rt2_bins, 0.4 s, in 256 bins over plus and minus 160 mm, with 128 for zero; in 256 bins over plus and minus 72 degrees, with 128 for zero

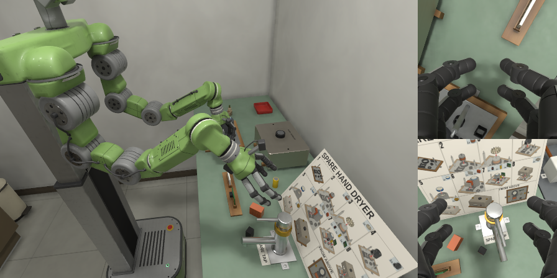R 624 -371 317, 69 -15 -71, -21 -98 0, 94, tips 19 -55 147, 18 55 147, -18 55 147, -18 -55 147. L 555 75 169, 21 -12 -97, -89 -43 -14, 27, tips 19 22 147, 18 -21 146, -18 -22 146, -18 21 147. Base. Camera 453 -809 807, 2 82 -58, 99 -8 -8

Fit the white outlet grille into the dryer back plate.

0 128 128 128 128 128 128 64 128 128 128 128 128 128 128 128 128 128 128 128 117 64 110 111 133 92 200 128 128 128 128 128 128 128 128 128 128 128 128 128 128 128
